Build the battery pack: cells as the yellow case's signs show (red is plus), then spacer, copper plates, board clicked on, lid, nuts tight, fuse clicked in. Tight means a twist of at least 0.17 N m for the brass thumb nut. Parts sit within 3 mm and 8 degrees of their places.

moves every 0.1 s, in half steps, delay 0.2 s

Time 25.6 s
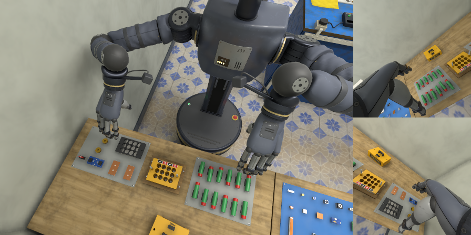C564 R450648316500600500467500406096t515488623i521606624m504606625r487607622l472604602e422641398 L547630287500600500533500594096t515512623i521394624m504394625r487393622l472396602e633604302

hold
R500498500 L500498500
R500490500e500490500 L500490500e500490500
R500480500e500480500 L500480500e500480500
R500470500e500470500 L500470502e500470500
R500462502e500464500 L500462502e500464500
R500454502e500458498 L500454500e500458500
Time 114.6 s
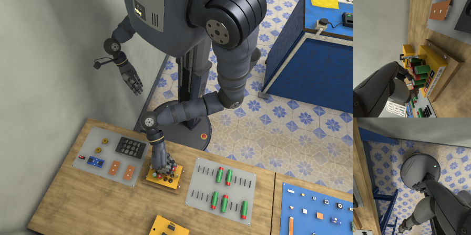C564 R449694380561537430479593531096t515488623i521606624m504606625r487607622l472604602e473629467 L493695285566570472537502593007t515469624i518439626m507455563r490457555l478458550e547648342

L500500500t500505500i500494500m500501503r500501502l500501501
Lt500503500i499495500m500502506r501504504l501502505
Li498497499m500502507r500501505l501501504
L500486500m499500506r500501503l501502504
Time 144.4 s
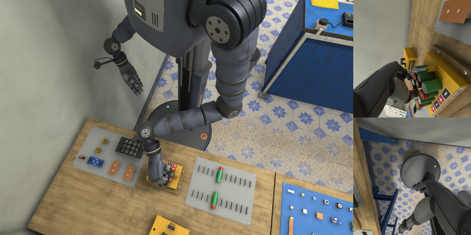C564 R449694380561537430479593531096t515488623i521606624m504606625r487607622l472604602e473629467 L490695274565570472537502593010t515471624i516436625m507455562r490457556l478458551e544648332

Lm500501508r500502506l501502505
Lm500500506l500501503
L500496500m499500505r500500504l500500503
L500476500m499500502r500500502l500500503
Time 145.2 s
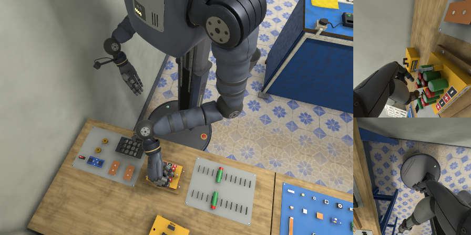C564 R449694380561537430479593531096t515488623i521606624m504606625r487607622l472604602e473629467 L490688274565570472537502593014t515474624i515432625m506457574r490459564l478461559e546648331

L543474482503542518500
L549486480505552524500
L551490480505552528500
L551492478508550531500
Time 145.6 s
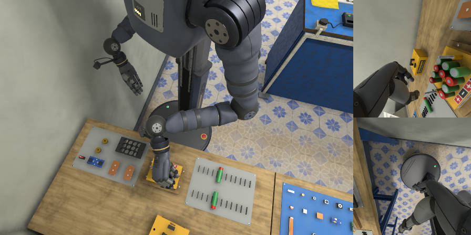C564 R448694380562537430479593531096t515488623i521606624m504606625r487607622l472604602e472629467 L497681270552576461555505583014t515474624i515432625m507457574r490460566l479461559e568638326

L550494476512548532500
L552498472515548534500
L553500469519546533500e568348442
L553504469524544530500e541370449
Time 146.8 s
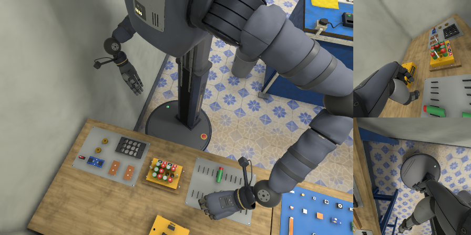C564 R449694380561537430479593531096t515488623i521606624m504606625r487607622l472604602e473629467 L527687253479598504597520514014t515474624i515432625m507457574r490460566l479461559e593598301

L517540484529540480500e410580456
L510546488526542479500e391576452
L502548491521540480500
L497542494515532485500
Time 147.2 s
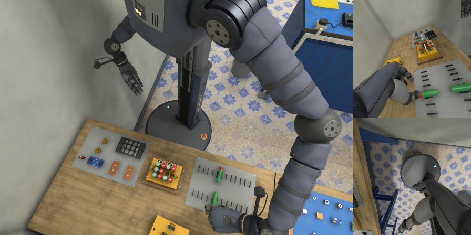C564 R449694380561537430479593531096t515488623i521606624m504606625r487607622l472604602e473629467 L533695249496596529599507489014t515474624i515432625m507457574r490460566l479461559e575614291

L496528499508518490500
L498512500
hold
hold
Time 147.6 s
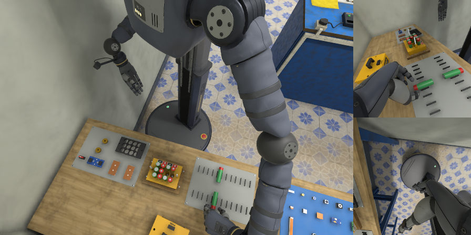C564 R448694380561537430479593531096t515488623i521606624m504606625r487607622l472604602e473629467 L533702249511592538596500471014t515474624i515432625m507457574r490460566l479461559e561618285

hold
hold
hold
L498514500t500498500i500502500
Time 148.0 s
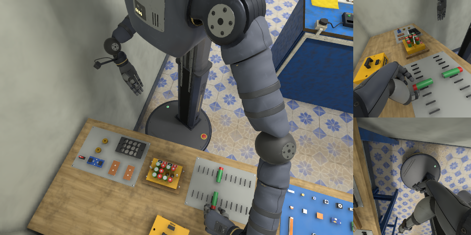C564 R449694380561537430479593531096t515488623i521606624m504606625r487607622l472604602e473629467 L533703249512592538596500471014t515474624i515432625m507457574r490460566l479461559e561618285

L500526500t500495500i500505500
L498524500t500495500
L500514498t500495500i501505500
Lt500496500i501505500
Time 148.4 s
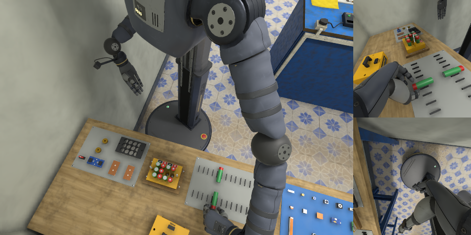C564 R449694380561537430479593531096t515488623i521606624m504606625r487607622l472604602e473629467 L533706249511592538596500472010t515471624i515435626m507457574r490460566l479461559e556620284

L500502500t499496500i500505500
Lt500494498i501507498m500500499
L500500500t500486495i502514495m500500497r500500497l500500497
L500484500494498501500t501480492i503519492
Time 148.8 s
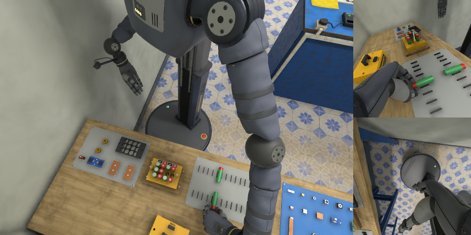C564 R449694380561537430479593531096t515488623i521606624m504606625r487607622l472604602e473629467 L533707248511592538596500472006t516468625i515438626m507457574r490460566l479461559e555620283

L500462502488496500500t501487495i502512495m500500497r500500497l501500497
L501446506479492498500t501490497i502510497m500500497r500500497l501499498
L496442511473490497500t501492498i502508498m500500497l501499498
L492442512471488497500t501490497i502511497m500500497r500500497l500500498e597426530
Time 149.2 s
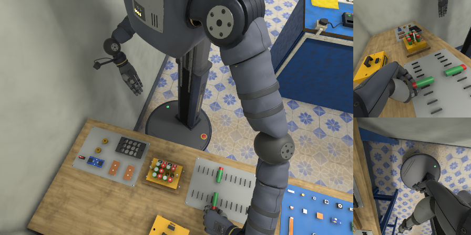C564 R448694380562537430479593531096t515488623i521606624m504606625r487607622l472604602e473629467 L533702248511594532596498473004t515467624i516439625m507457571r490460562l479461556e569616289

L488446512471488497500t501488496i501513495m500500497l500500498e581414517
L484450513471488497500t502485495i502515494m500500497r500499497l500500498e565412510
L483454518471490499500t502483495i503516494m500500497l500499498e549410503
L483454518471490499500t502481493i503517493m500500497r500499498l500499498
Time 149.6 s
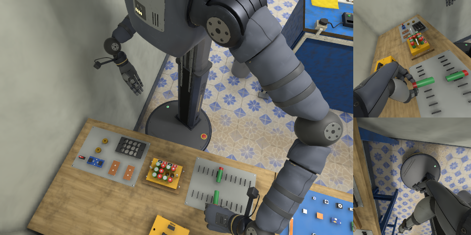C564 R449694380562537430479593531096t515488623i521606624m504606625r487607622l472604602e473629467 L532691250512599512598490483004t515467624i516440625m507456567r490460559l479460553e587599293

L481458520473490497500m500499498r500499499e520408488
L478466523477490496500i502518493m500499498l500499499e516436499
L476472523477492498500t502482494r500499499e517468513
L478472523477492498500e522494528
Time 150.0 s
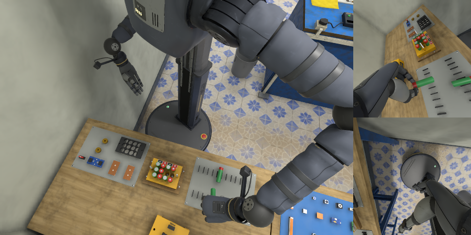C564 R449694380561537430479593531096t515488623i521606624m504606625r487607622l472604602e473629467 L528681253514599493599486493004t516466624i516439625m507456564r490459557l478459551e593581292

L478468523477492498500e527520546
L474468525473490497500r499498499e532554569
L467468529469488498500e524582585
L461470532467486496500
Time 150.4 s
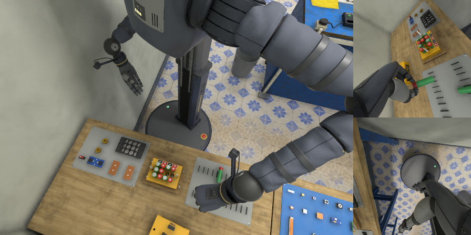C564 R449694380561537430479593531096t515488623i521606624m504606625r487607622l472604602e473629467 L523675257516596477599484501004t516466624i515439625m507455563r490458556l478458551e598585301

L454472535462486495500
L445474543456484494500t502485495i503515495
L438478549452482495500t502489496i502512496
L433486552450482495500t501491497i501510497
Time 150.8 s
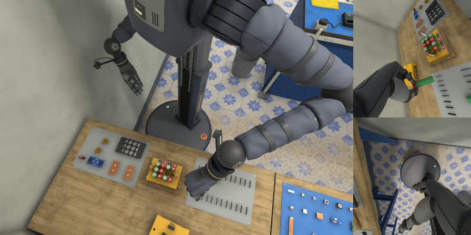C564 R449694380561537430479593531096t515488623i521606624m504606625r487607622l472604602e473629467 L514669264522587455597484515004t516466624i515439625m507455563r489457556l478458551e597607320

L433496552450482495500t501493498i501508498
L436512547452482495500
L441530544454482495500t500492498i501509497
L452542536456484494500e414544602
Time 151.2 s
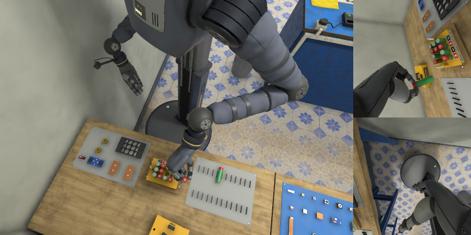C564 R449694380561537430479593531096t515488623i521606624m504606625r487607622l472604602e473629467 L501666274532566432594490534005t516467624i515439625m507455563r489457556l478458551e579632346

L466554527460486493500e442528550
L482550514469492496500i501507498e470516504
L494528501i501508498
L502510498t501489497i502510497
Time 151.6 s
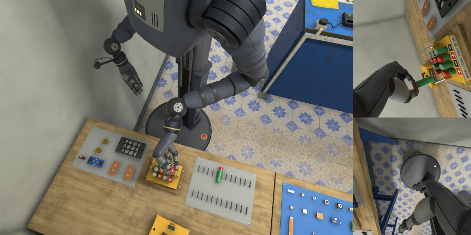C564 R448694380561537430479593531096t515488623i521606624m504606625r487607622l472604602e473629467 L491676281543541419588499547005t516468624i516439625m507455563r489457556l478458551e566639359

Lt501491497i502509497
Lt500493498i501508498
hold
hold
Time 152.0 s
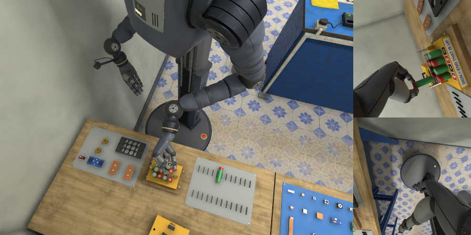C564 R449694380561537430479593531096t515488623i521606624m504606625r487607622l472604602e473629467 L491677281543540419589500547005t516467624i516439625m507455563r489457556l478458551e566639358

L502506498502500502500
L500512500505498503500
L500522502
L500532502
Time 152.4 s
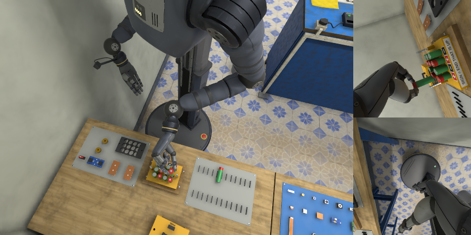C564 R449694380561537430479593531096t515488623i521606624m504606625r487607622l472604602e473629467 L492678281543541419588500547005t516467624i515439625m507455563r489457556l478458551e566639358

L500536500
L500532500
L500526500
L500520500
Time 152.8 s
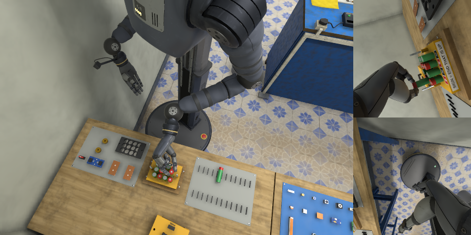C564 R449694380561537430479593531096t515488623i521606624m504606625r487607622l472604602e473629467 L492684281543542420588500547005t516467624i515439625m507455563r489457556l478458551e564640358

L500512500
hold
hold
hold
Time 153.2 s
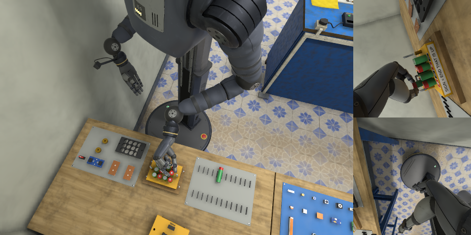C564 R449694380561537430479593531096t515488623i521606624m504606625r487607622l472604602e473629467 L492688281543542420588500547005t516467624i515439625m507455563r489457556l478458551e563641357

L500512500
L500524500
L498518500
hold
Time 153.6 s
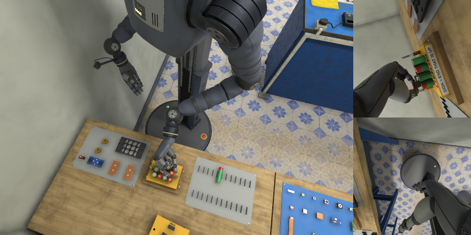C564 R449694380561537430479593531096t515488623i521606624m504606625r487607622l472604602e473629467 L492691281543542420588500547005t516467624i515439625m507455563r489457556l478458551e563641357

L500500500
hold
Lt501494499i501506498
Lt500498500i500502500
L500502500t500501500i500499500
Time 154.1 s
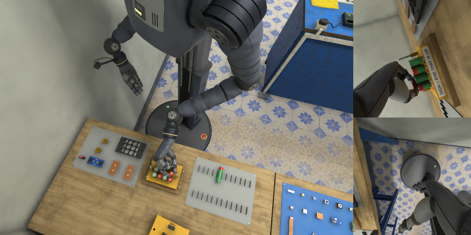C564 R449694380561537430479593531096t515488623i521606624m504606625r487607622l472604602e473629467 L491691281543542420588500547005t516467624i515439625m507455563r489457556l478458551e563641357

Lt500502500i500498500
Lt500503500i500497500
Lt500504500i500496500
Li500496500m500501504r500502504l500501503
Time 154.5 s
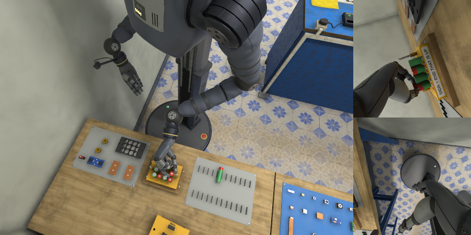C564 R449694380561537430479593531096t515488623i521606624m504606625r487607622l472604602e473629467 L492692281543542420588500547008t516469624i515437626m507455563r489457556l478458551e562641357

Lt500502500m500501506
Lt499501500m499500507r500502507l501502505
Lt499501500m500500503r500500504l501500503
L500496500m500500502r500500504l500500503
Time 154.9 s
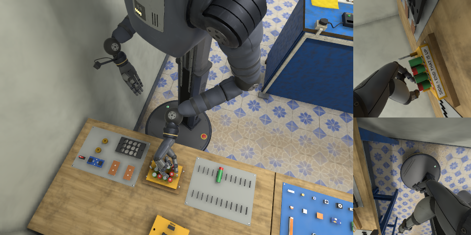C564 R449694380561537430479593531096t515488623i521606624m504606625r487607622l472604602e473629467 L491692281543542420588500547014t516473624i515432626m507456568r490459560l478460554e562641357

L502474500m500500502l500500502
L508452498504502501500r500500502
L531454494521506502500m500500502e553474492
L555468489540512505500m500500502r500501501l501500501e583458466
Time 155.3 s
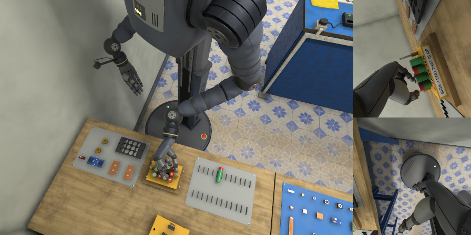C564 R449694380561537430479593531096t515488623i521606624m504606625r487607622l472604602e473629467 L492688281543542420588500547014t515474624i515432626m507457571r490459564l478460558e565640357

L563480488552516506500m500500502e599444432
L561486488558516505500m500500502r500501501l500501501
L559494489560516505500l500501501
L559498489560516505500
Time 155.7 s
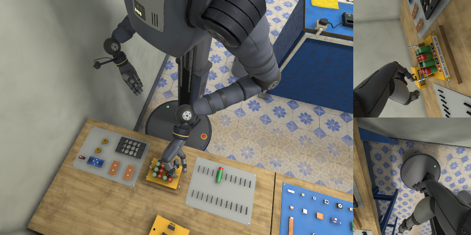C564 R449694380561537430479593531096t515488623i521606624m504606625r487607622l472604602e473629467 L502682279534565432592490537014t515474624i515432626m507457573r490460565l479460559e584629344

L559500489560516505500
L559504487560516505500
L553506488554514504500
L542506488544510504500
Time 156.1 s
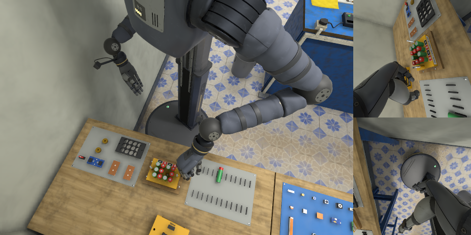C564 R449694380561537430479593531096t515488623i521606624m504606625r487607622l472604602e473629467 L515683278525589462596480518014t515474624i515432626m507457574r490460566l478461559e598602315

L537506491537508503500
L533506492533508502500e455400401
L525506493527506501500e464444440
L519508494523504502500e481480473
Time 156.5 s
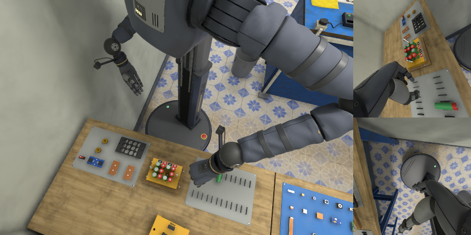C564 R449694380561537430479593531096t515488623i521606624m504606625r487607622l472604602e473629467 L524684276521597489598479504014t515474624i515432626m507457574r490460566l478461559e593577291

L518506497519504503500
L518506499519506503500
L518506497518504501500
L519504490518504501500e498510502
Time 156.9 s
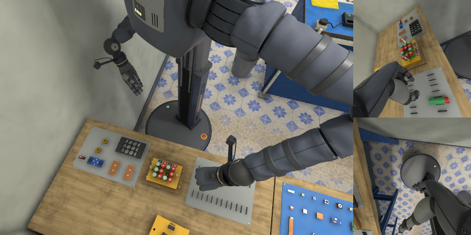C564 R449694380561537430479593531096t515488623i521606624m504606625r487607622l472604602e473629467 L528686276520598504598481497014t515474624i515432626m507457574r490460566l478461559e590574287

L521510492523506502500e521556535
L528520495533510504500e524594550
L533528494544514506500e502620544
L533536492552514506500e474642535
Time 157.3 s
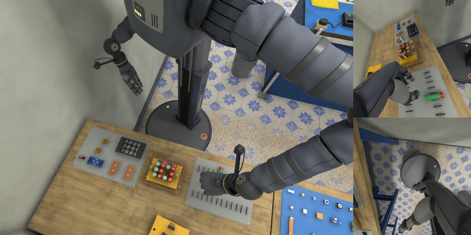C564 R448694380562537430479593531096t515488623i521606624m504606625r487607622l472604602e473629467 L533688274520596520598482488014t515474624i515432626m507457574r490460566l478461559e592582291

L530540488554514504500e442638515
L522546490549514503500e417622493
L511544492541514502500
L505542495535512501500
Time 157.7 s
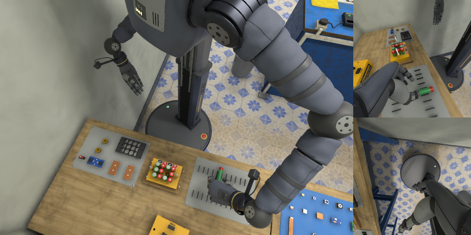C564 R449694380561537430479593531096t515488623i521606624m504606625r487607622l472604602e473629467 L539695274519585549597493476014t515474624i515432626m507457574r490460566l478461559e581610295

L504530497522508500500
L502514500
L504504499
hold
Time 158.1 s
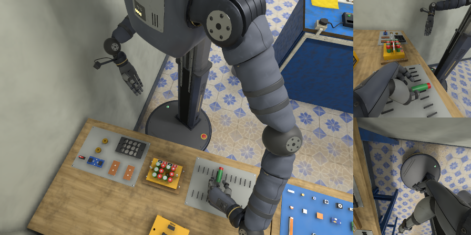C564 R448694380561537430479593531096t515488623i521606624m504606625r487607622l472604602e473629467 L540702274521573565595501468014t515474624i515432626m507457574r490460566l478461559e565621290

hold
hold
L500516498t500497500i500503500
L500528500t500495500i500506500
